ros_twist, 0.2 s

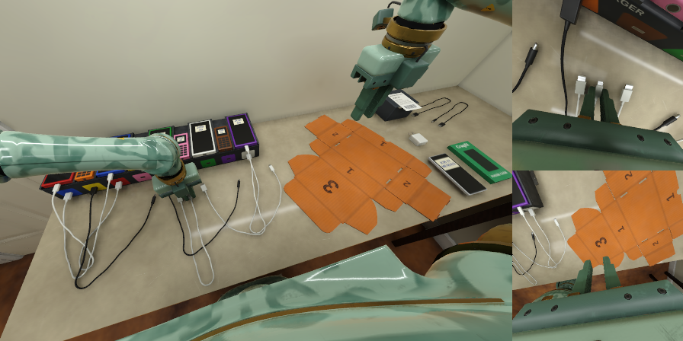R 407 -327 1033, 0 -1 -100, 1 -100 1, 21. L 464 118 772, 1 0 -100, 18 -98 0, 11. Base. Camera 174 -20 1266, 54 -16 -83, -28 -96 0

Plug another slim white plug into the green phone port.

right_twist: {linear: {x: 0.000, y: 0.000, z: 0.000}, angular: {x: 0.00, y: 0.00, z: 0.00}}
right_gripper: {position: 0.021}
left_twist: {linear: {x: 0.000, y: 0.001, z: 0.010}, angular: {x: -0.02, y: 0.02, z: 0.01}}
left_gripper: {position: 0.006}
cmd_vel: {linear: {x: 0.000, y: 0.000}, angular: {z: 0.00}}
